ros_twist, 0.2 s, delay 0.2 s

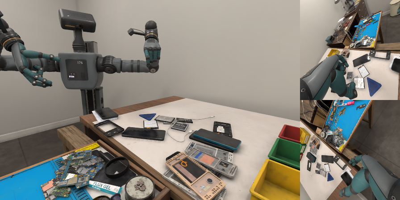R 449 64 240, -39 85 -36, 55 -11 -83, 88, tips 15 -5 124, 24 98 126, 6 99 126, -10 40 66, -21 39 60. L 316 425 251, 0 0 -100, -100 0 0, 33, tips 16 -14 109, 16 -79 110, 6 -43 75, -10 -40 66, -22 -39 59. Camera 1017 419 269, -97 2 -24, 2 100 1

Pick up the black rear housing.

right_twist: {linear: {x: -0.024, y: 0.007, z: -0.034}, angular: {x: 0.49, y: 0.44, z: -0.33}}
right_gripper: {position: 0.088}
right_thumb: {thumb_x: 0.000, thumb_y: 0.000, thumb_z: 0.000}
right_index: {index_x: 0.000, index_y: 0.000, index_z: 0.000}
right_middle: {middle_x: 0.000, middle_y: 0.000, middle_z: 0.000}
right_ring: {ring_x: 0.000, ring_y: 0.000, ring_z: 0.000}
right_little: {little_x: 0.000, little_y: 0.000, little_z: 0.000}
left_twist: {linear: {x: 0.000, y: 0.000, z: 0.000}, angular: {x: 0.00, y: 0.00, z: 0.00}}
left_gripper: {position: 0.033}
left_thumb: {thumb_x: 0.000, thumb_y: 0.000, thumb_z: 0.000}
left_index: {index_x: 0.000, index_y: 0.000, index_z: 0.000}
left_middle: {middle_x: 0.000, middle_y: 0.000, middle_z: 0.000}
left_ring: {ring_x: 0.000, ring_y: 0.000, ring_z: 0.000}
left_little: {little_x: 0.000, little_y: 0.000, little_z: 0.000}
